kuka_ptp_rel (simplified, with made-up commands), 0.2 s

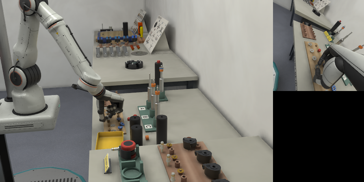R joints 31 12 136 -104 -52 63, 449 -65 23, 2 3 -100, 66 75 3, 5, tips 24 47 155, 25 84 157, 9 63 95, -14 58 85, -30 58 76. Torso joints 397. Base. Camera 425 -1483 701, 11 93 -35, 99 -13 -3

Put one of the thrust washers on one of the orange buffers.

PTP_REL {A1 -0.69, A2 -3.05, A3 -1.35, A4 -2.76, A5 -2.20, A6 6.30}
GRIP(0.0)
